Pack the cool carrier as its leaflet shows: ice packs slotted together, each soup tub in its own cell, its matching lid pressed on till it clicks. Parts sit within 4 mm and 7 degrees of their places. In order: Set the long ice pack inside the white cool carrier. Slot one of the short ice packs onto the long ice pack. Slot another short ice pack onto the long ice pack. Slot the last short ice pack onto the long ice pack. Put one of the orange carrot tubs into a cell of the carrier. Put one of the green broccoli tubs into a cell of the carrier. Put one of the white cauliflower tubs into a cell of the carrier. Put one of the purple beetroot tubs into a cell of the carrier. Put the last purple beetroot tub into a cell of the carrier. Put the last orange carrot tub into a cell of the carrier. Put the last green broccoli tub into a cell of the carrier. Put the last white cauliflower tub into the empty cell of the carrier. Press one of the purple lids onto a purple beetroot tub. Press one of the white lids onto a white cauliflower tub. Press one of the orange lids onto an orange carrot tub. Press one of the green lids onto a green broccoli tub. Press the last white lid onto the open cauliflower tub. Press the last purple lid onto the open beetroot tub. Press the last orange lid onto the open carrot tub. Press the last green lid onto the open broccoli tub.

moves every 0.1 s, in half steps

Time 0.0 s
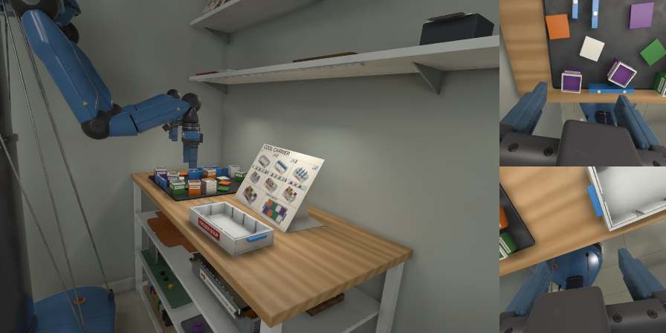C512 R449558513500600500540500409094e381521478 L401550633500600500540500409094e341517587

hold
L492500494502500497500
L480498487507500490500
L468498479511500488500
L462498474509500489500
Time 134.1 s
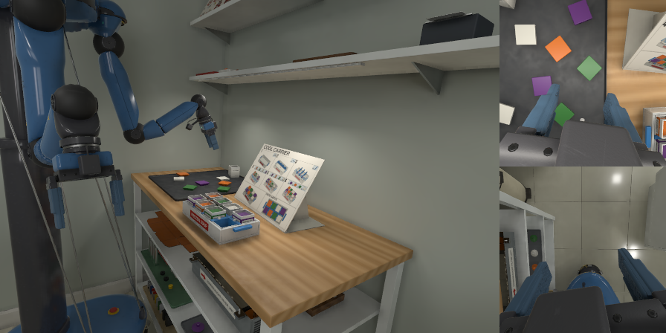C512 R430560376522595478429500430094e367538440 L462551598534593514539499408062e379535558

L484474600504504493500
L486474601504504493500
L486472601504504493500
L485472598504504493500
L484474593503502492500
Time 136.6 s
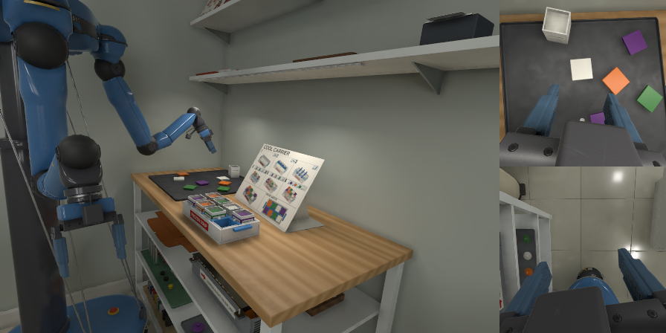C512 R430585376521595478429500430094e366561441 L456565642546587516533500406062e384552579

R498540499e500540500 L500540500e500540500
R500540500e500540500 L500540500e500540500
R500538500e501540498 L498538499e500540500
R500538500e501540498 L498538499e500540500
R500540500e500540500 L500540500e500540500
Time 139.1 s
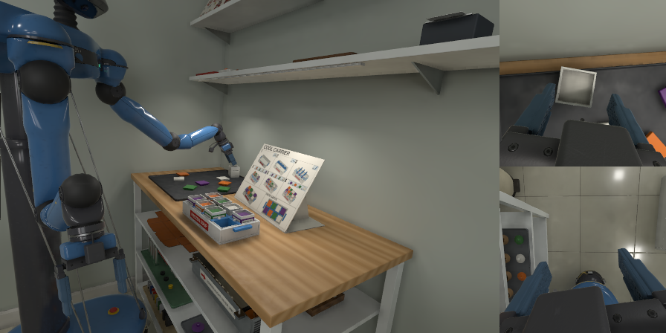C512 R430605376522595478429500430094e367583440 L485585672545588516533499406073e406548602

L526498527
L514498514
hold
hold
hold
L497516501
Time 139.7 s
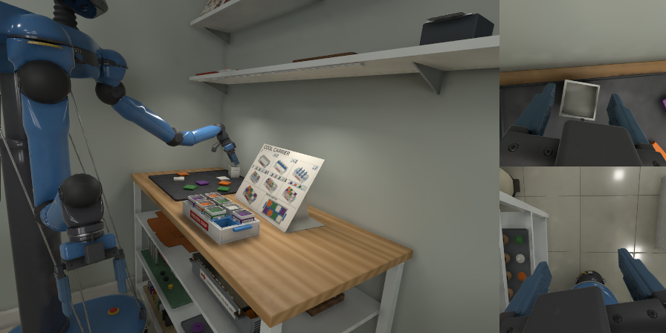C512 R430605376521595478429500430094e367583440 L488585674546588516533500406073e408543605

L496532502
L499536502
L500530500
L498518499
hold
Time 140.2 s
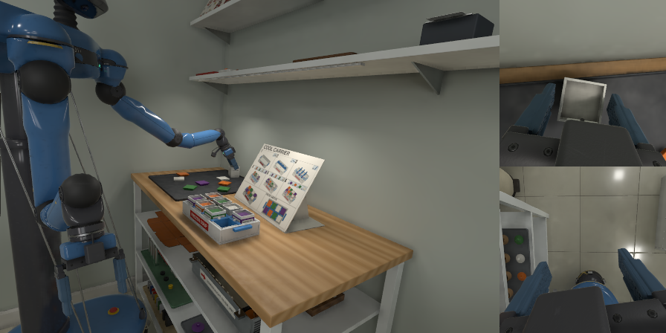C512 R430605376521595478429500430094e367583440 L487593674546588516533500406073e408544605

hold
hold
L500500500500500500460
L500500500502500501460
L500500500502500501460
hold
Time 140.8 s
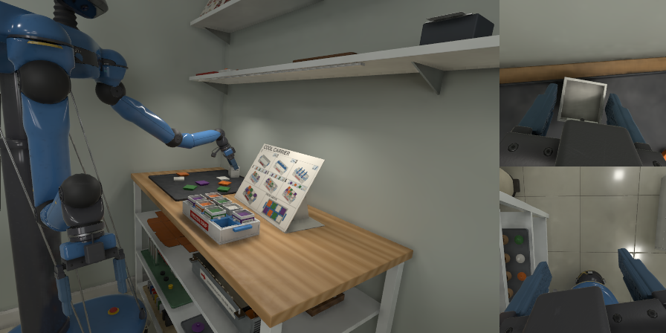C512 R430605376521595478429500430094e367583440 L487593674545588517534501406061e408544604

L500498500500500500460
L500498500500500500460
L500496500498500499490
L500480500500498500490
L500458500500498500490
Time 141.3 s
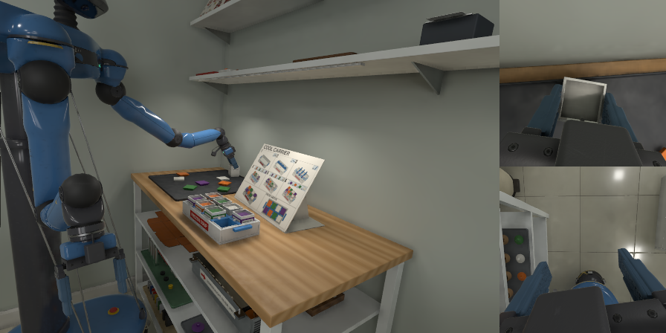C512 R430605376521595478429500430094e367583440 L487590674545588517534500406055e408544604

L500436493
L497420479501498498500
L496424449
L494440419500498500500
L493464399500496500500
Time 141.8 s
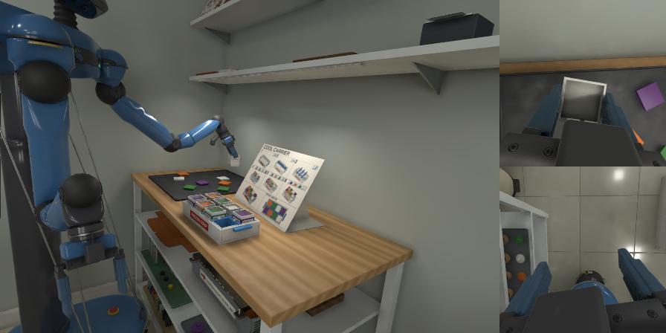C512 R430605376521595478429500430094e367583440 L486573664545587518536501407055e408549599

L490484392500496500500
L491496388497496501500
L491500388
L492502389500498500500
L492502389500496500500
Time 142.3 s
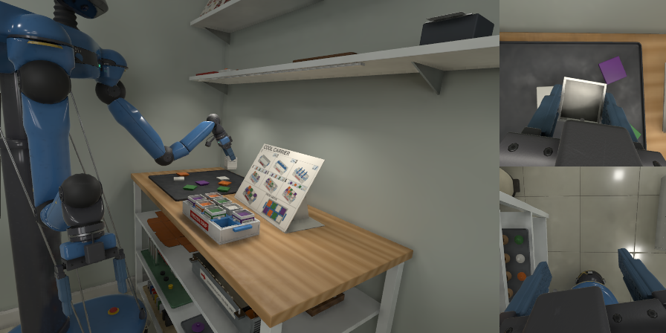C512 R430605376521595478429500430094e367583440 L483571631545587520540501408055e404564582

L493502387
L494502386499496502500
L496502387499496502500
L496500387500496500500
L498500388498496499500
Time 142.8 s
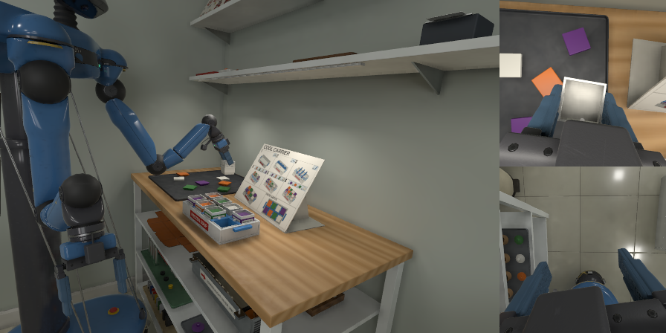C512 R430605376521595478429500430094e367583440 L481572601544587522544501410055e400571566

L499502389498496499500
L502502389500496500500
L504500390500496500500
L506498391499496497500
L507500389499498497500
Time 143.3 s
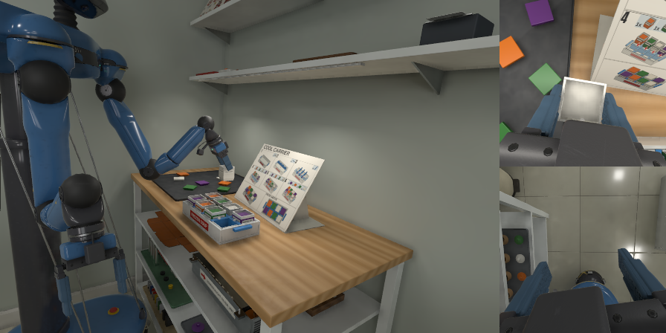C512 R430605376521595478429500430094e367583440 L482572570544587524547500412055e398574552

L507500389499498497500
L508500390499496494500
L510500391499496494500
L510500391498496496500
L510498391497496498500
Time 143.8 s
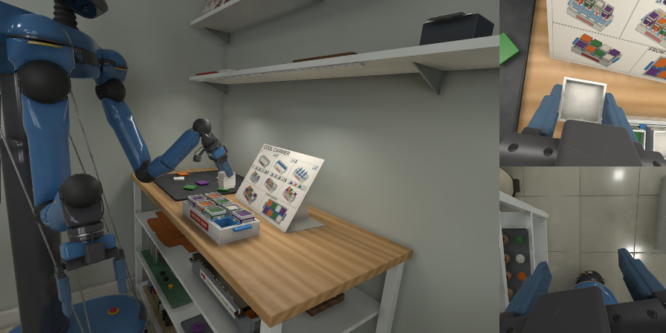C512 R430605376521595478429500430094e367583440 L485572540546585525551498414055e398574540

L511500390497498498500
L511500390497498498500
L508500390498496499500
L508498390498496499500
L508498390497498501500
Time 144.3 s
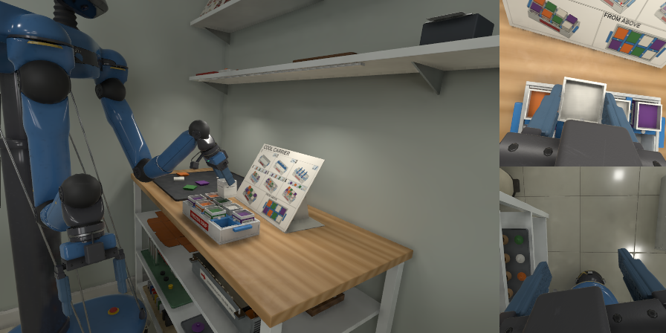C512 R430605376521595478429500430094e367583440 L487573509546585525554496416055e402569526

L508500390498498503500
L510500391499496504500
L509500393501496506500
L506498393503498507500
L505498402
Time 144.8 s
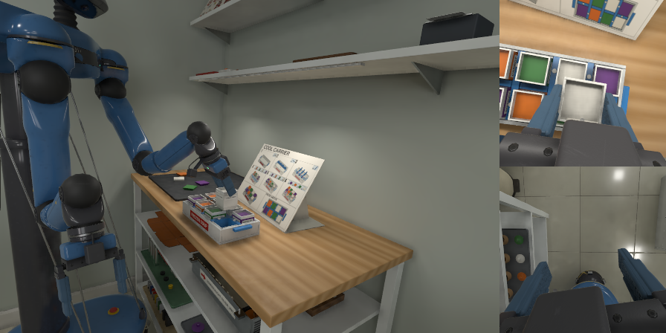C512 R430605376521595478429500430094e367583440 L489573482541587528557500418055e409558509

L506498415501498503500
L505500438
L505498460
L502498482
L501498496
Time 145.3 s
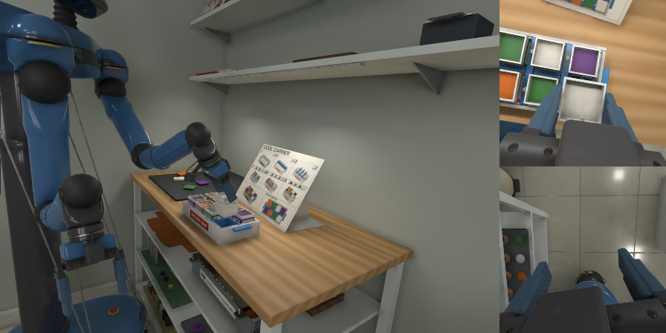C512 R430605376521595478429500430094e367583440 L490573467539587528558500418055e411550500

hold
hold
L500516500
L497532501
L497536501
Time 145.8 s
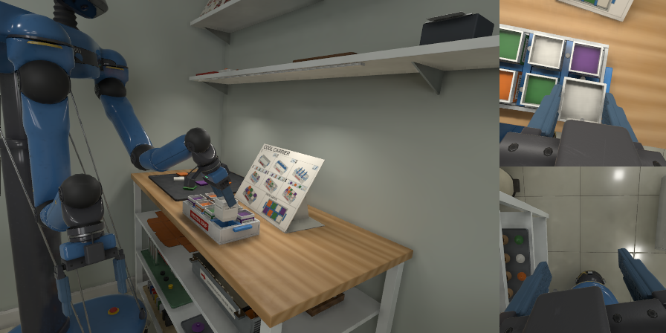C512 R430605376521595478429500430094e367583440 L490578467539587528557501418055e411551501

L500530500
L499526502
L499526502
L500524500
L500524500
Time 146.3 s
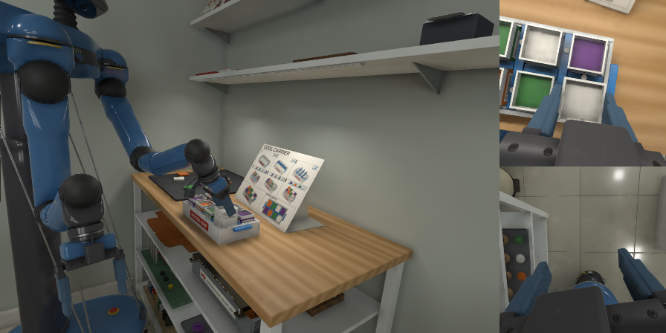C512 R430605376521595478429500430094e367583440 L490586467540587528558500418055e409553502

L498524499
L498524499
L498522499
L499520502
L499512502
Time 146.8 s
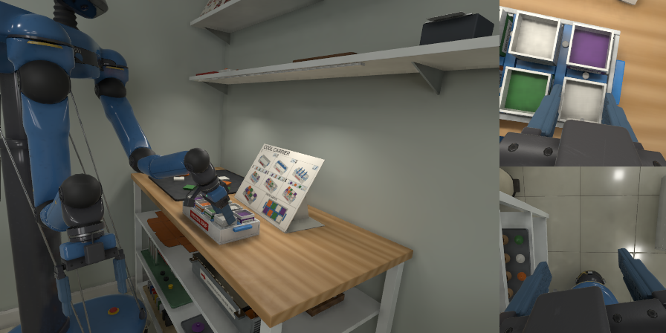C512 R430605376521595478429500430094e367583440 L490592467540587528557500418055e408554503

hold
hold
L500498500
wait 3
L500500500500500500510
L500500500500500500507
hold
hold
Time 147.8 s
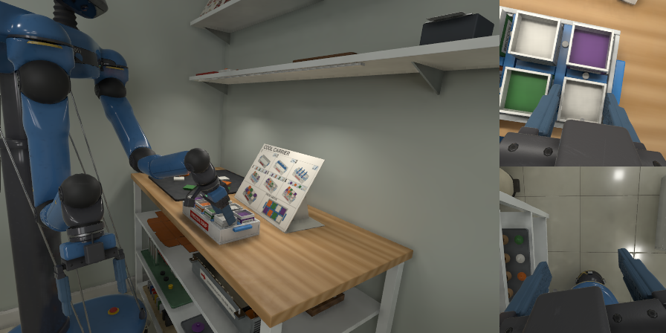C512 R430605376522595478429500430094e367583440 L490592467539588528557501418066e408554503

hold
hold
L499492502
L499478502
L498462511500498500500
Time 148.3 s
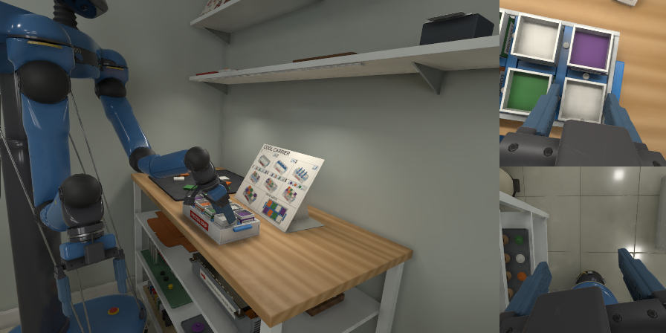C512 R430605376521595478429500430094e367583440 L490590467539588528557501418062e409554503

L494452534499496502500
L489456563499496502500
L487474588497496501500
L484490603496494502500
L484498610497494501500
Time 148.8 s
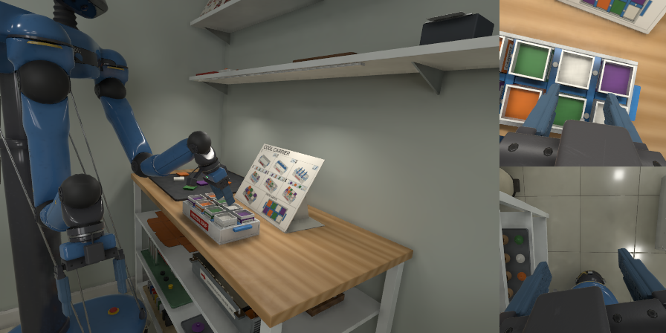C512 R430605376522595478429500430094e367583440 L487581485537589527560499420062e406561513

L484500610497494498500
L484502607496494495500
L485502605496492495500
L486502608496492495500
L486500608498494496500
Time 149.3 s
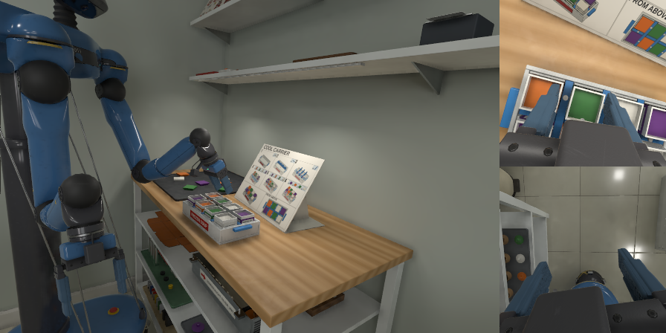C512 R430605376522595478429500430094e367583440 L484581515539588525565493424062e399572529

L484500607498494499500
L486500608500492500500
L489502606499492502500
L494502607501494503500
L497502609499494504500
